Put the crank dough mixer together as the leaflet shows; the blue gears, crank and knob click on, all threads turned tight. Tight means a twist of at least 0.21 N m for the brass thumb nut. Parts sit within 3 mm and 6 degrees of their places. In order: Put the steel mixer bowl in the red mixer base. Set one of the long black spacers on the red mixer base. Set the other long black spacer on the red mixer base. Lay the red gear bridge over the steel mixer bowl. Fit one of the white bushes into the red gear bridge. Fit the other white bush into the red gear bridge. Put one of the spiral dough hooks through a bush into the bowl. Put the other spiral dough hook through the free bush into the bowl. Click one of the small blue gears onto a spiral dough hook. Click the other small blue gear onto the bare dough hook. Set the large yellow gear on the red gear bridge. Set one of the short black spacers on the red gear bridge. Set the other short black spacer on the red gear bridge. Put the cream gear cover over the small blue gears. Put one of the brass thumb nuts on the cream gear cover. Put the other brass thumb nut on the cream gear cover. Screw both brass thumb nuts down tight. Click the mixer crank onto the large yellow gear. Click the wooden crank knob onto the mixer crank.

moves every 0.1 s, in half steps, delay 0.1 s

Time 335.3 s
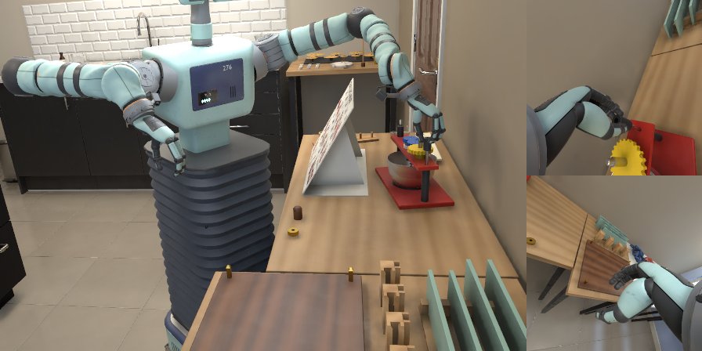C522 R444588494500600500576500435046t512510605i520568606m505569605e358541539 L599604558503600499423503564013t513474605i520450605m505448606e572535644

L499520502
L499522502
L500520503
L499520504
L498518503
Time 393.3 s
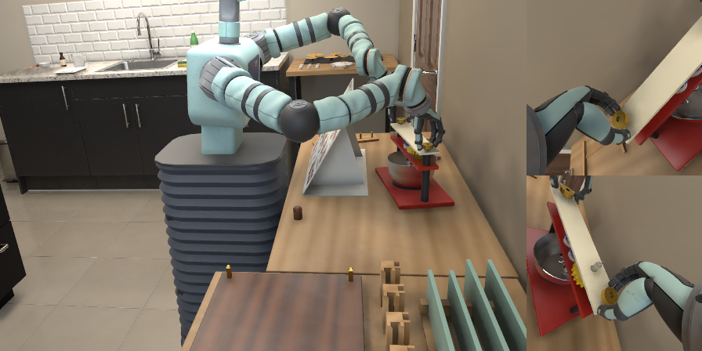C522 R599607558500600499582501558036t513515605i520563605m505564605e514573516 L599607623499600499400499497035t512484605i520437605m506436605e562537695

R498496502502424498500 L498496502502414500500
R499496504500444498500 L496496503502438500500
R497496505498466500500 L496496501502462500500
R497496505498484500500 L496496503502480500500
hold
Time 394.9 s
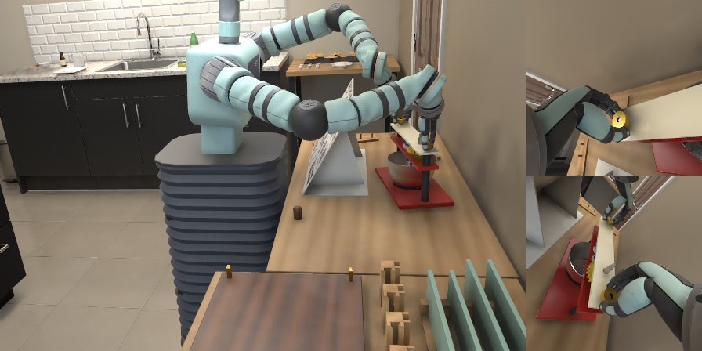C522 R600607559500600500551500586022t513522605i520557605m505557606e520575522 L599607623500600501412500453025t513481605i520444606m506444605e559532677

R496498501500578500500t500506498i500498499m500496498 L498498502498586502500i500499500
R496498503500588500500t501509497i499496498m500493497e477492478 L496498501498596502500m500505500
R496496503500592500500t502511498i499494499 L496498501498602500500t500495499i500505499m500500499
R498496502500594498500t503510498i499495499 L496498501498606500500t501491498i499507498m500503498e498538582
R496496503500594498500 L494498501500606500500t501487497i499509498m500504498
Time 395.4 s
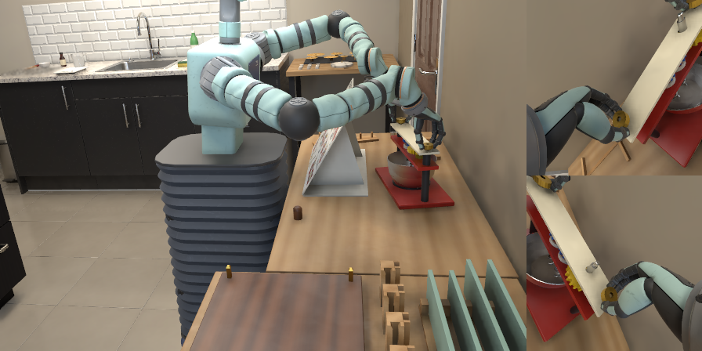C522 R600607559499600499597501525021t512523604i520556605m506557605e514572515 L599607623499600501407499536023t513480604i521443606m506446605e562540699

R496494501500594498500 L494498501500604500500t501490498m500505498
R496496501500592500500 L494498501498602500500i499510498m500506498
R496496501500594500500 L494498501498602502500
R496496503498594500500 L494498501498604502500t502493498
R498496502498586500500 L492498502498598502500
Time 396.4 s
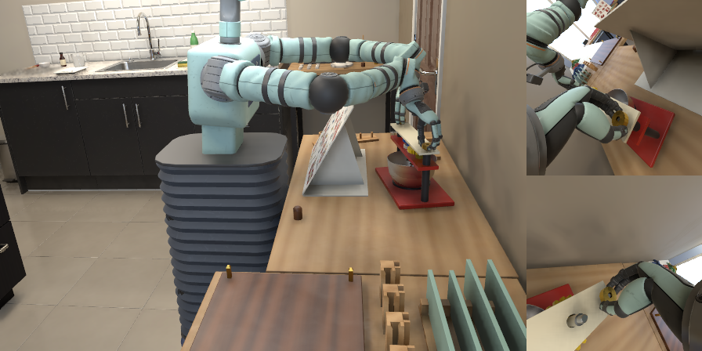C522 R600607559500600500538500408020t513522605i520556605m506555604e532562532 L600607623501600499538500593020t512477604i521443606m506445605e563561700

L493496506
Rt502508498i499497499m500498500
Rt502509498i499496499 L496496503500500500500
hold
Lt504492498
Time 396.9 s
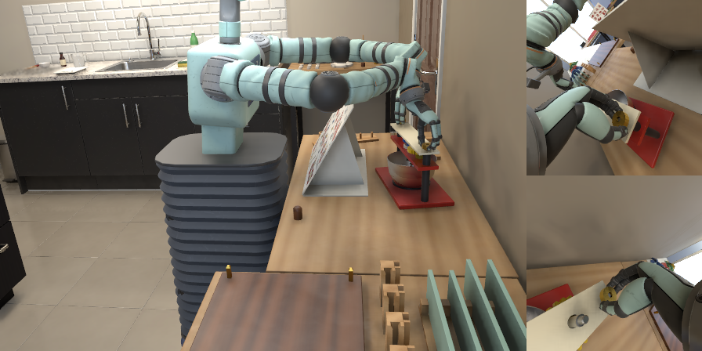C522 R599607559499600500537500407021t513522605i520556605m506556605e532562533 L600607623501600499539500592020t512477604i521444606m506446605e563561699

hold
hold
L496496503500500500500
hold
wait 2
R498496500500496498500t501506499i500497500 L495498505500494502500t502495499i499505498m499504498
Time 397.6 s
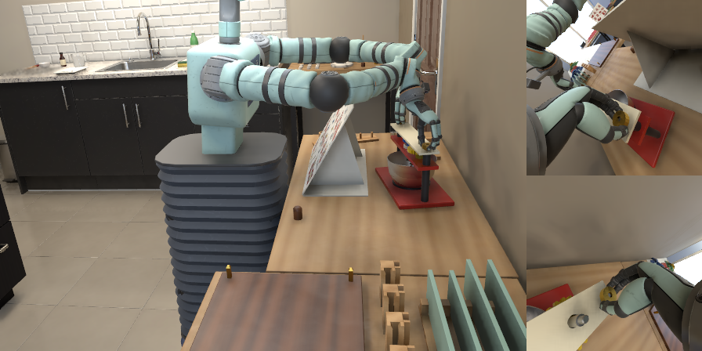C522 R599607559499600500537500407021t513523605i520556605m506556605e532562533 L600607622502600499540500592020t513478604i521444606m506446605e563562699

R498496500500488498500t500501500i500499500m500499500 L493498507503486504500t500499500i500501500m500501500
R498496502500474500500t500499500i500501500m500501500 L493496507503472504500t500501500i500499500m500499500
R496496503500458500500t500499500i500502500m500503500 L495496505500454502500t500502500i500499500m501499500
R496496503500438500500t500499500i500503500m500503500 L495498505500428502500t500503500i500498500m500499500
R496496503500420500500t500498500i500503500m500503500 L495498503502410502500t500503500i500498500m500499499
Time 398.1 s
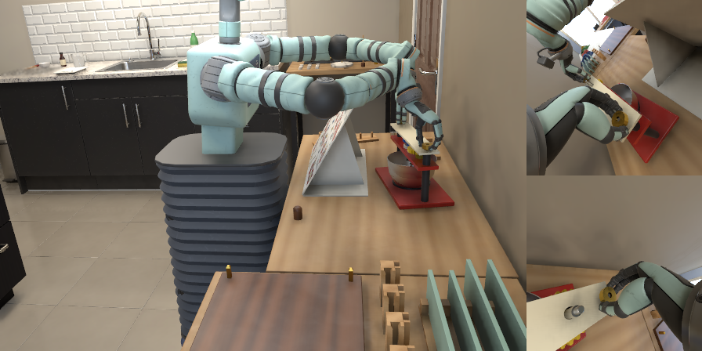C522 R600607559500600500559500420024t513521605i520558605m506557605e529564529 L599607623501600500512500599024t512479604i521442606m506443606e563560704

R496496503500412500500t500495500i500506500m500506500 L496498501500402500500t500506500i499492499m500494499
R498498500500410500500i500504500 L496498501500398500500t500504501m500494499
R498498500502410500500 L496496501498398502500i498495499m499495499
R498498500502410500500m500501500 L498496500500400500500i499500500m499498500e502450459
R498498500500408500500 L500496500500398498500m500501500
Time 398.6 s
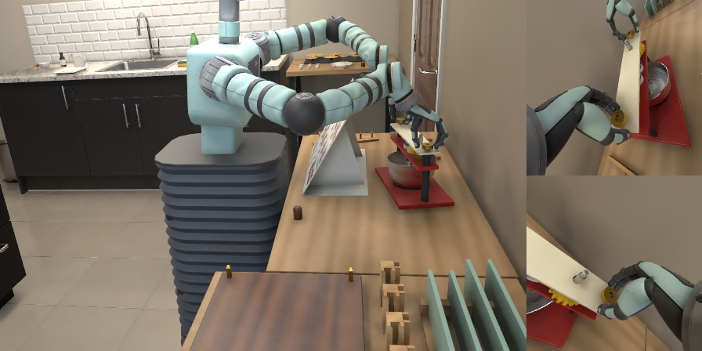C522 R599607559499600499600501490034t513516605i520563605m506563605e517570518 L599607624499600500428499569037t512484605i520434605m505436605e561545709

R498498500502406500500 L500496500500394498500i500502500
R498496500502404500500 L500496500502392498500m500501500
R498496500500406500500 L498496500502394500500e495466395
R498496502500414500500 L498496502502404500500
R499498504502424500500 L498496502504416499500
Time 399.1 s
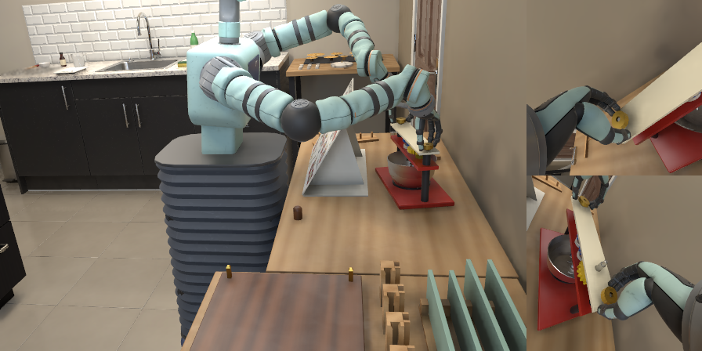C522 R599607558500600500571500571035t513516605i520563605m506563605e515573517 L599607623499600499402499478035t512484605i520436605m505437605e561535689

R499496504500444500500 L496494503502438500500
R499496504500466498500 L496494503502462500500
R496496503500484498500 L496496503502480500500
R496496503498494500500
hold
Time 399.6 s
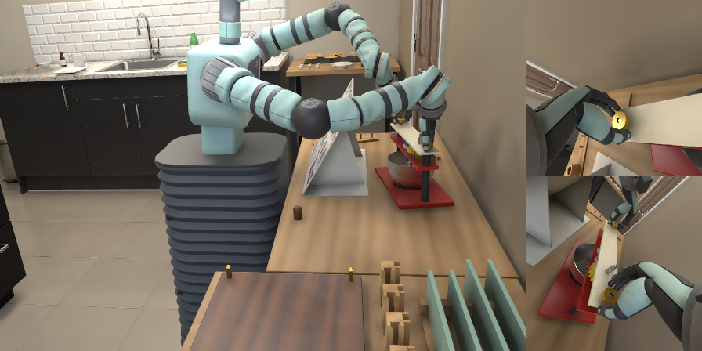C522 R600607559501600501540499592035t513516605i520563605m506563605e522574523 L599607623500600500420500440035t512484605i520436605m505437605e558532674

R498496502
Rt500503500i500498500m500498500 Lt500497499i500501500m500501500
R498496502500502500500t500506500i500495500m500495500 L498498502500502500500t500494499i500505500m500505500
R496496503500504500500t500506500i500495500m500495500 L498498502500504500500t500494500
R496496503500506500500t500506500i500495500m500495500 L496496503500506500500i500505500m500505500
R498496502500508500500t500505500i500494500m500495500 L496496503498508500500t500502500i500505500m500505500
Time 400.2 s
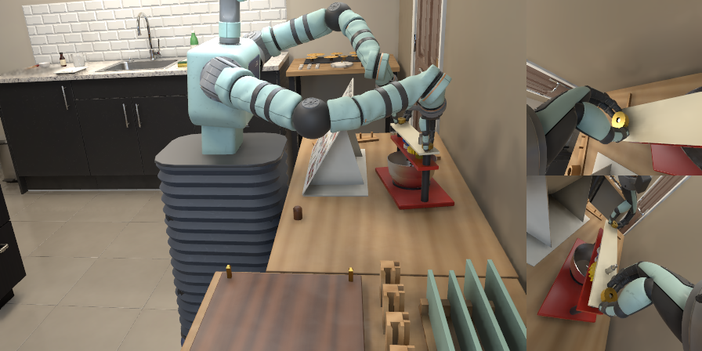C522 R599607559500600500541500591025t513521605i520559605m506559605e522574523 L599607623500600501419500442027t512480605i520441605m505441605e558532674

R498496502500520500500t500500499m500495500 L499496504498522500500i500505500m500505500
R496496503500536500500t500502499i500499499m500499499 L499498504500542500500i500505500m500505500
R496498503500558500500t500506498i499498499m500498498 L498498502500566500500i501500500m500505500
R496498501500578500500t501511498i499497499m499496498 L496498501498586500500i500499500m500505500
R496496501500588498500t501512497i499495499m499494498 L496496501498596500500t501497500i500503500m500500499
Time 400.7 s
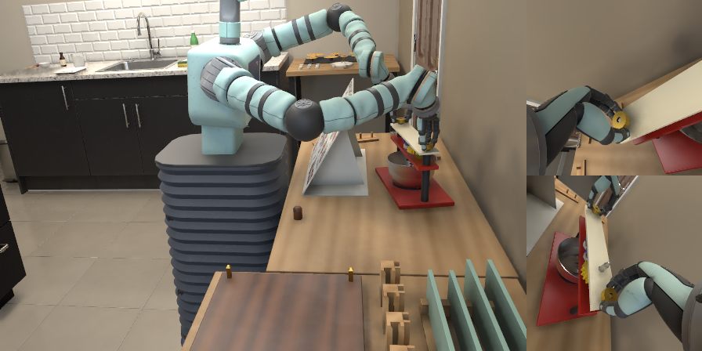C522 R600607559500600500571500570022t513522604i520556605m506557605e517574518 L599607623499600501402500479024t512482604i520444606m505447605e560533683

R498496502500592498500e490486490 L496498501500602500500t501492499i499506499m500502499
R498496502500594500500 L496498501500606500500t501488498i499508498m500504498
R498496500500596500500 L496498501498606502500i499508498m500505498
R498496500500594500500 L494498501498604502500i499509497
R498496500500594498500 L494498501498602500500t501493498m500506497
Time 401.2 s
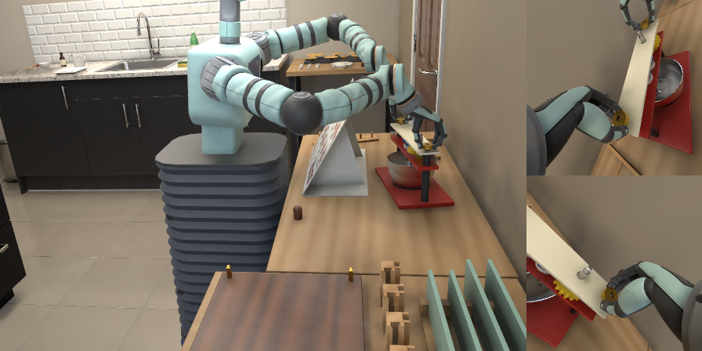C522 R600607559499600499600501499020t513524604i520556605m505557605e515569516 L599607623500600501422499562021t513477604i521443606m505446605e561543706

R496496499500592498500 L494498501498602500500e504576511
R496496499500594500500t500509498m500495499 L494498501498604502500
R496496501500588500500t499507499i499497499m500497499 L494498501498598502500t501494499
R496496499500578498500 L492496502498586502500
R496494499500558498500 L492496502500564502500
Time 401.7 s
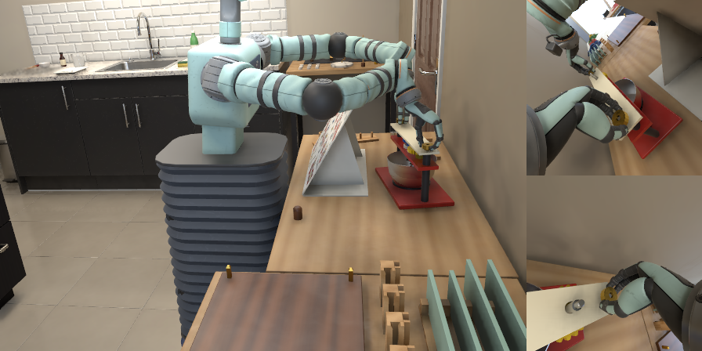C522 R600607559500600500558500419020t514523605i520556605m505556605e528565527 L600607623501600500513500599020t513477604i521442606m505446605e562559707

R496494501498536500500t499508498 L493498504500542502500
R494496501498518500500t500510497i499497499m500497499 L491496504500522502500
R494496501500506500500t500511497i499496499m500496499 L493496504500508502500
Rt500512497
hold
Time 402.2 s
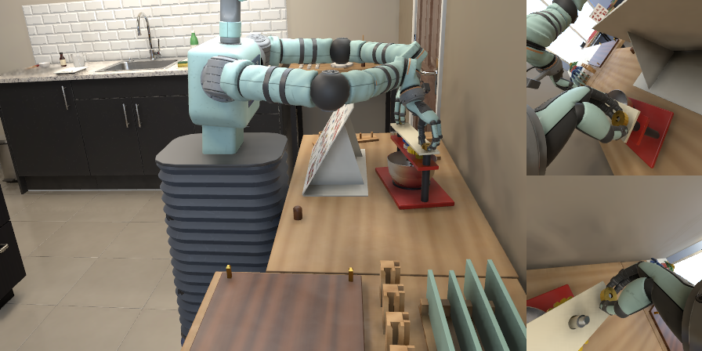C522 R600607559500600500537500407020t513523604i520556605m505556605e532561533 L600607623500600499540500592020t512477604i521443605m505445605e563562699

R496496503 L496496503500500500500
hold
L495496503
R496496501
hold
R496496503 L496496503500500500500
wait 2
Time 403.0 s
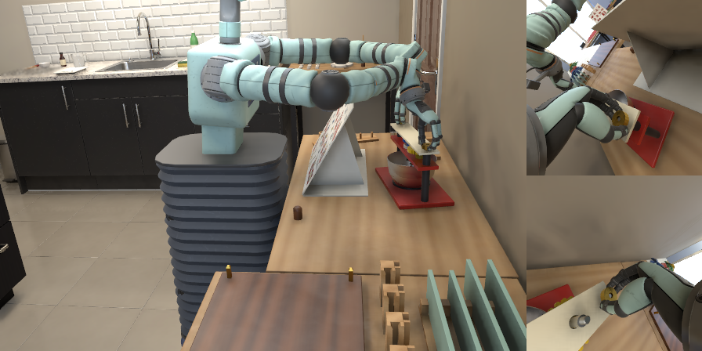C522 R600607559500600500537500407020t513523604i520556605m505557605e533561534 L600607623502600499540500592020t513477604i521443605m505446605e563562699

hold
R496496501500496500500t500506499i500497500m500497499 L495496505500494502500t501496499i498505499m500504499
R496496499500488500500t500501500i500499500m500499500 L493496506503486504500t500499500i500501500m500501500
R496496499500474500500t500499500i500501500m500501500 L493496506503470504500t500501500i500499500m500499500
R496496501500458500500t499499500i500502500m500502500 L495496505500452502500t500502500i500499500m500499500
R494496501500438500500t499499500i500503500m500503500 L495498505500428500500t500503500i500498500m500499499
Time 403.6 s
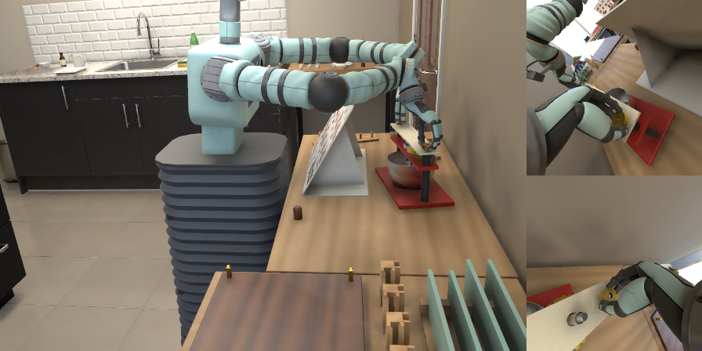C522 R600607559499600500546500411022t514522605i520556605m505557605e531562531 L599607623501600500529500596022t512478604i521442606m505444606e563562702

R496498501500420500500t499498500i500503500m500504500 L496498503500410502500t500504500i500498500m500499499
R498498500500410498500t499494500i500506500m500505500 L496498501500402502500t500505500i500495499m500495499
R498496500502408498500 L496496499500398500500i499496499m501494499
R498496500502408500500t500496500i500503500 L496496499500398500500
R498496500500408500500 L498496500500400500500i499499500m501498500
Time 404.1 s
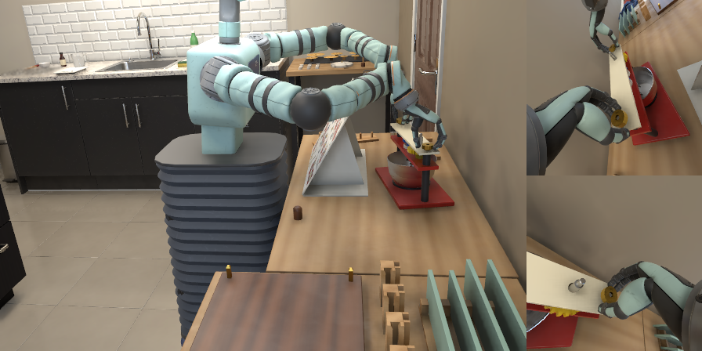C522 R599607559499600500594500465033t513517605i520563605m505562605e519569519 L599607624500600501450499587033t512483604i521437605m505438605e561549711

R498496500502408498500 L500498500500398498500
R500496500502406500500 L500498500500394498500e505464425
R500496500502404500500 L500496502500394498500
R498496502502406500500 L500496502502394500500
R498496502502414498500 L498496502502402500500
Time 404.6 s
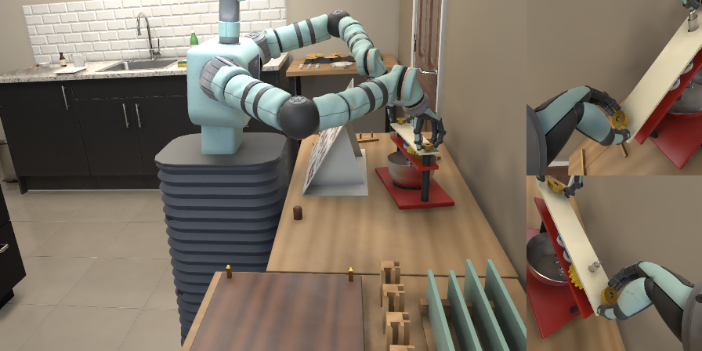C522 R599607559499600500586501550035t513515605i520563605m505563605e514572516 L599607623499600499400500507035t512484604i520436605m506436605e562538695

R498496502500424498500 L496496503504416499500
R499496504500444498500 L496496503502438500500
R499494504500466500500 L496496503502460500500
R496496503498484500500 L496496503502480500500
hold
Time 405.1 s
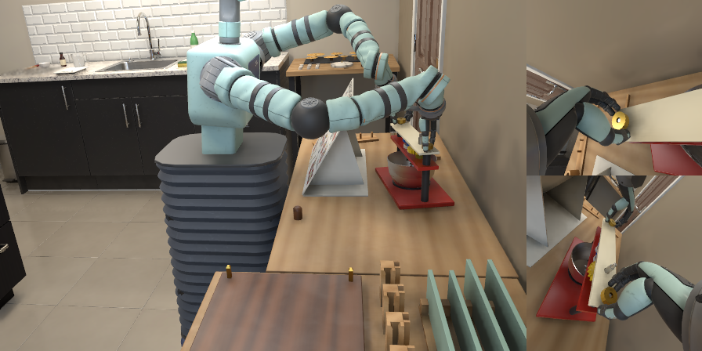C522 R600607558500600501542499591035t513515605i520563605m505563605e521574522 L599607623500600500418500442035t512484604i520436605m506436605e559534676

hold
R498496502500500500500
R498496502
Rt500504500i500498500m500498500 Lt501499500i500501500m500501500
Rt500507500i500494500m500495500 Lt501495500i500505500m500504500
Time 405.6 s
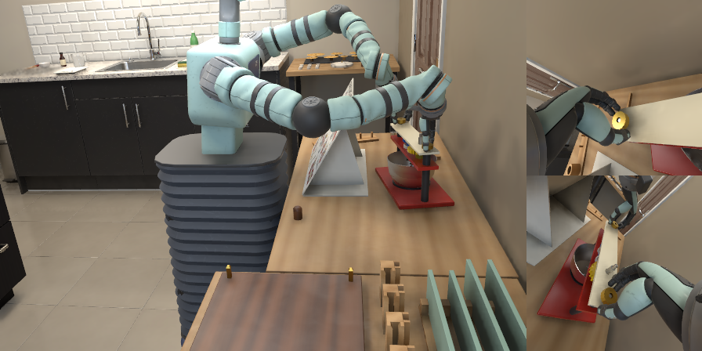C522 R600607559500600500540500592035t513515605i520563605m505563605e522573523 L599607623500600500420500440035t512484604i520436605m506436605e559534675

R496496503500502500500m500495500 L496496503500504500500
R496496503500506500500t500506500i500494500m500495500 L496496503500506500500i500504500m500504500
R498496502500508500500t500506500i500494500m500495500 L498496502500508500500t500497500i500504500m500504500
R498496502500520500500i500494500m500495500 L498498502500524500500t500499500i500504500m500504500
R496498503500538500500t500503499i500499499m500498499 L499498504500542500500t500502500i500504500m500504500
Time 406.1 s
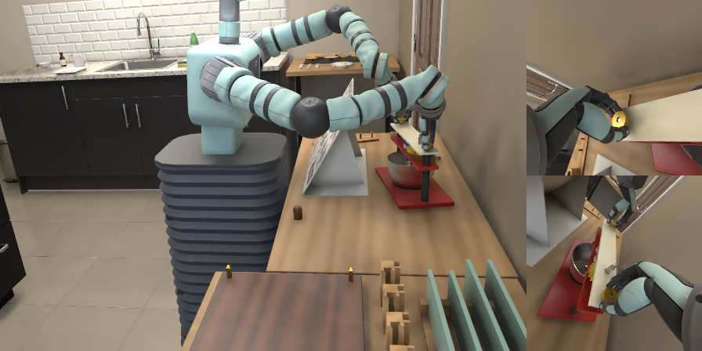C522 R600607559500600500545500589022t513522605i520556606m505557606e521573522 L599607623500600501416500446025t513479604i520442605m506442605e559534676

R496498503498560500500t500507498i499498499m500497498 L499498504498564500500m500504500
R498498500498578500500t501511496i499496498m500495497 L498498502498586500500i500499500m500504500
R498496502500588498500t502512497i499494499m500494498 L496498503498598500500t500497500i499501500m499500500e508530590
R498496502500592498500e489486488 L496498503500602500500t500492499i499503499m500501499
R498496500502594500500t501511497 L496498501500606502500t500488498i499506499m500503499
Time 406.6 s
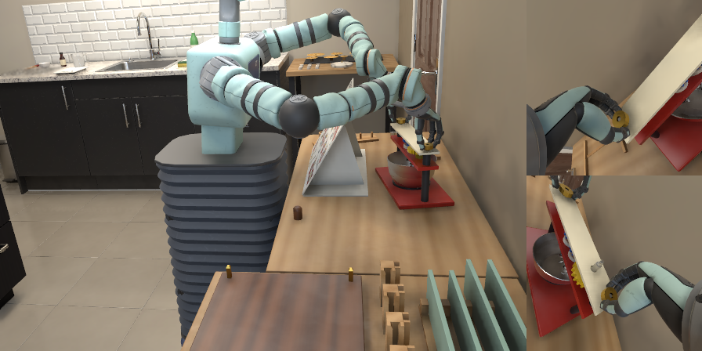C522 R599607559500600499591501542020t513524605i521556605m506558605e514571515 L599607623500600501401500517024t513480604i520443606m505445605e562538694

R498496500502596500500 L498498500498606502500m500504499
R498496500500594500500 L496498501498604500500t501493498i499507498m500504498
R498496500500592500500 L496498501498602500500
R496496501500592498500 L496498501498602502500i499508498
R496496501500594498500 L496496501498604502500
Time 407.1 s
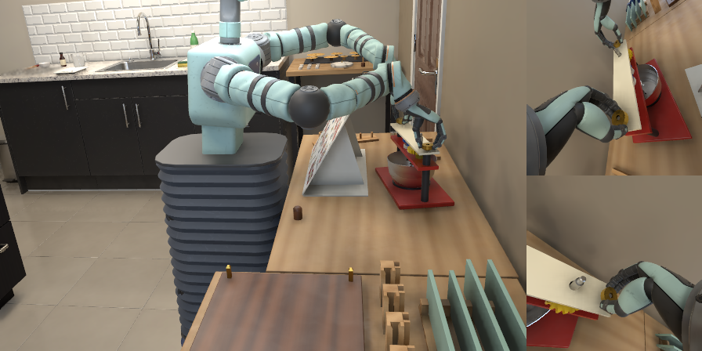C522 R600607559499600500590500457020t513524605i521556606m506557605e520567519 L599607624501600502459499591020t513476604i520442605m505445605e561548710

R498496498500588500500 L494496499498598502500
R496496499498578500500 L492496500498586502500
R496496499498558500500 L492496502498564502500
R496496499500536500500 L492496502498542502500
R494494501500520500500 L492496502500522500500
